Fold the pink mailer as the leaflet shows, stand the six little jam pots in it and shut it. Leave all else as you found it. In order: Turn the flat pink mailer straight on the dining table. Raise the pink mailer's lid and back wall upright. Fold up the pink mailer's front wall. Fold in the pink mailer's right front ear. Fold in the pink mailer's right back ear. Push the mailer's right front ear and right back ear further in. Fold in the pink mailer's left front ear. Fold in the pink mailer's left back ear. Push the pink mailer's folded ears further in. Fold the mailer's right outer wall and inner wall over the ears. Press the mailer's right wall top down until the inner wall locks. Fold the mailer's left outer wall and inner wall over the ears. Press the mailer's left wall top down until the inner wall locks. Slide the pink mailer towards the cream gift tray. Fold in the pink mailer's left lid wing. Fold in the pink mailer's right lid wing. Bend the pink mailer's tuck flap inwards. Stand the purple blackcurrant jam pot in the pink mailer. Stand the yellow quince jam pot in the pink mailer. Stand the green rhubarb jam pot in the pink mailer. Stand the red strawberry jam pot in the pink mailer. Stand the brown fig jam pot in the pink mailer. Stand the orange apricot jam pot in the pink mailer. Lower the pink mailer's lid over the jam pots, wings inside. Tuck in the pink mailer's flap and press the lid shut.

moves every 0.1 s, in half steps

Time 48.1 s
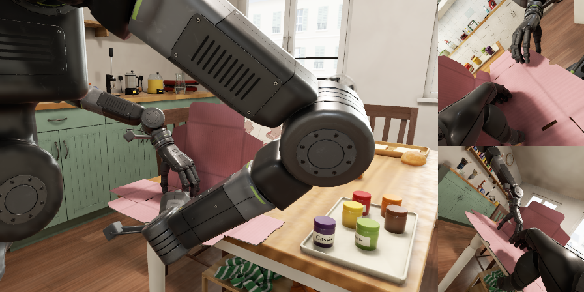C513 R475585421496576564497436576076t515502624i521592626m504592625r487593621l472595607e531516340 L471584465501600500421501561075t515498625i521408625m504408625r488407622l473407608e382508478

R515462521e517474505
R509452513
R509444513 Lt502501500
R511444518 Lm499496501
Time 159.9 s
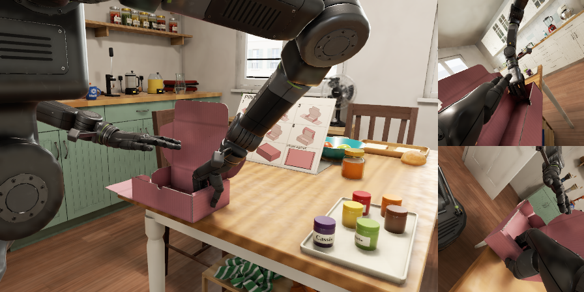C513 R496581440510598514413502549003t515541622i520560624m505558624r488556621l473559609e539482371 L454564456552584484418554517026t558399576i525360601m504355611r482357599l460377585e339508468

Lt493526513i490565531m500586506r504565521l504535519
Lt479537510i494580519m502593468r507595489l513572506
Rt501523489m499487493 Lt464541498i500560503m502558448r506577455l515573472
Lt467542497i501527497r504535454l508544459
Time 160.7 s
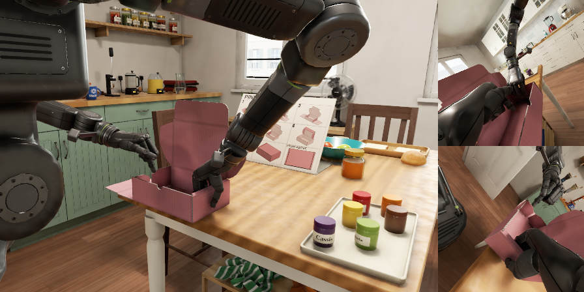C513 R496581440510598514413502549003t515541622i520560624m503558624r488556621l473559609e539482371 L455564455552584485417554517000t537411591i516446626m506456574r490460568l477461560e339508468

Rt500523489m502487492r500497499 L529490465502476494500t485543485i501503499l500500499
L539484451505466491500t488529496i500503499
L545482446505460489500i500499500e532528499
L545480445505458489500i500498501e539546487
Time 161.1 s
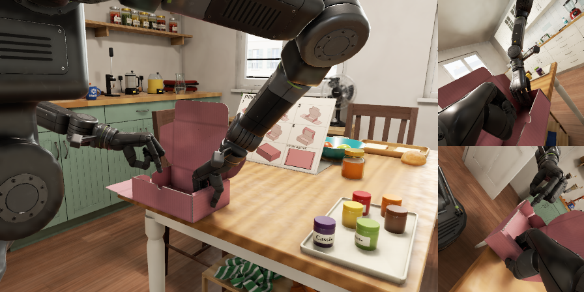C513 R496581440510598514413502549003t515541622i520560624m504558624r488556621l473559609e539482371 L463561447559581499419559499000t524453582i517450625m506456574r490460566l477461559e343510469

L546484443503458490500t497504498e546566472
L552486444503460490500i500503499e559576463
L558490446504464493500t498502499e570584452
L562498452504474495500e574574453
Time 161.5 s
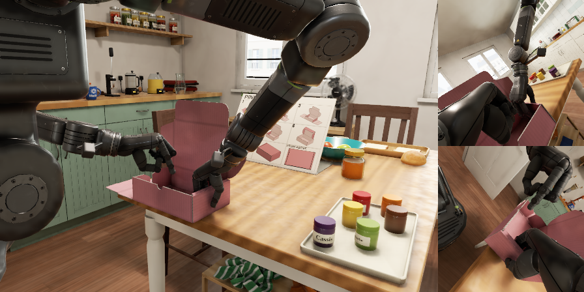C513 R496581440510598514413502549003t515541622i520560624m504558624r488556621l473559609e539482371 L473559437561578515425563481000t521456580i517452624m506456574r490460566l478461559e353524463

Rt500522490i500484494m501486492 L562508460503484497500e573558459
L557516471
L547520481
L534524491
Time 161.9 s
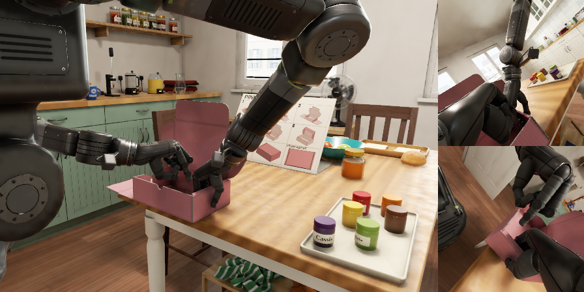C513 R496581440510598514413502549003t515540622i520560624m503557624r488556621l473559609e539482371 L483562432561577519427564478000t521456580i517452624m506456574r490460566l478461559e366533456

L525524501
L512516503
L506506502
hold
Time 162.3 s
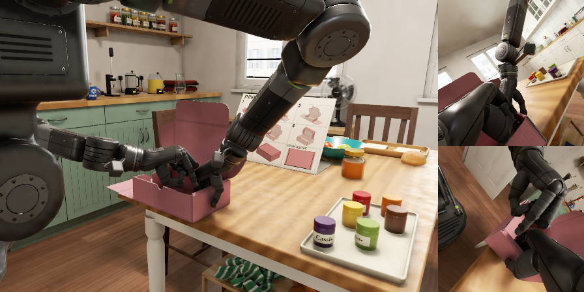C513 R496581440510598514413502549003t515540622i520559624m503557624r488556621l473559609e539482371 L486565432561577519427564478000t521456580i517452624m506456574r490460566l478461559e368534455

Rm502486491r500497499
L498498499
hold
hold
L498498501
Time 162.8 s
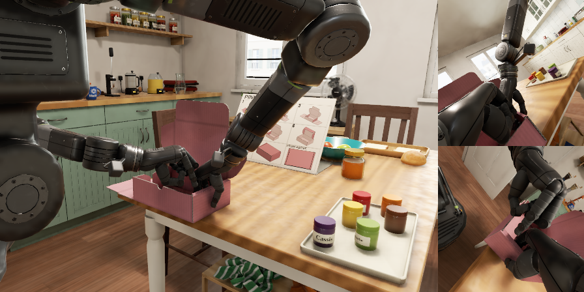C513 R496581440510598514413502550003t515540623i520559624m507557623r488555621l473559609e539482371 L486565432561577519427564478000t521456580i517452624m506456574r490460566l478461559e368534455

R501502498
hold
hold
L507500498
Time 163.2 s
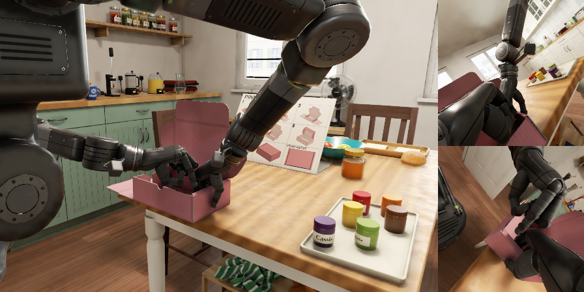C513 R496581440510598514413502550003t515540623i520559624m507557623r488555621l473559609e539482371 L485565433561577519427564478000t521456580i517452624m506456574r490460566l478461559e368534455

L514502496
L514506496
L507510496
L502512499
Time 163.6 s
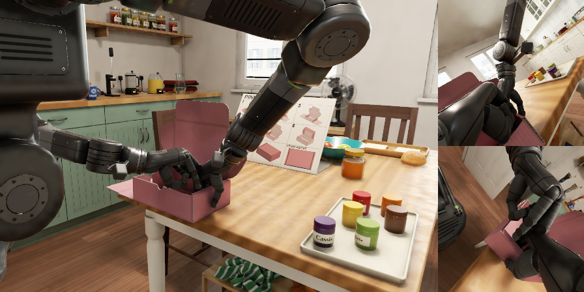C513 R496581440510598514413502550003t515540623i520559624m507557623r488555621l473559609e539482371 L488567432561577519427564478000t521456580i517452624m506456574r490460566l478461559e370535454

L501510498
L500514500m500501500
L500516500
L499516502
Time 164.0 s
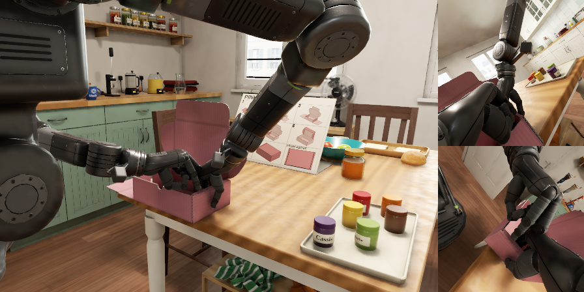C513 R497581440510598515413502549003t515540622i520559624m507557623r488555621l473559609e539483370 L488567432562576519427565478000t521456580i517452624m506456575r490460566l478461559e370536453

Rt500523489i500486494m498485491r500496498
hold
R500500500499500498500
R500500500m504487492r501497499 Lm501501498
